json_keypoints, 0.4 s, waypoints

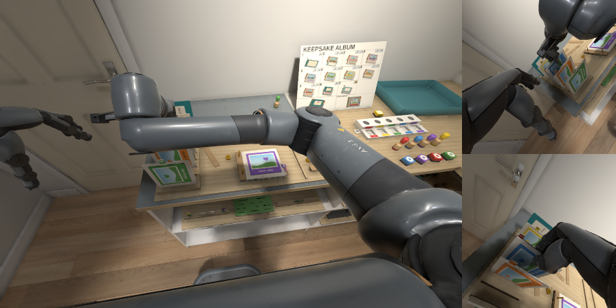R 523 132 209, 6 0 -100, 100 -1 6, 0, tips 17 39 122, 24 54 124, 6 54 124, -14 42 57. L 372 294 307, 0 1 -100, -94 34 0, 96, tips 17 13 122, 29 -106 123, 6 -107 125, -18 -107 121. Base. Head -8 52. Camera 125 -10 573, 61 -9 -79, -14 -99 0
{"right": {"points": [515.6, 132.5, 328.8, 513.0, 132.5, 208.4, 533.0, 132.3, 209.6], "thumb": [16.7, 38.7, 122.5], "index": [24.2, 54.4, 124.3], "middle": [5.6, 54.1, 124.0], "ring": [-13.5, 42.4, 56.8]}, "left": {"points": [372.3, 293.6, 426.9, 317.9, 314.2, 307.1, 426.8, 274.3, 306.8], "thumb": [16.9, 12.7, 121.9], "index": [29.1, -106.0, 123.5], "middle": [5.6, -107.0, 124.6], "ring": [-18.0, -107.0, 121.0]}, "base": [0.0, 0.0, 0.000], "head": [-0.139, 0.906]}

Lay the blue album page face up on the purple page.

{"right": {"points": [528.9, -28.7, 356.7, 519.7, -20.3, 236.9, 539.6, -22.0, 236.9], "thumb": [20.0, 62.9, 110.9], "index": [23.2, 41.4, 118.7], "middle": [5.6, 41.6, 117.2], "ring": [-13.3, 42.0, 56.9]}, "left": {"points": [372.4, 293.5, 427.2, 317.9, 314.1, 307.3, 426.8, 274.2, 307.1], "thumb": [16.8, 12.6, 122.0], "middle": [5.6, -106.9, 124.6]}}
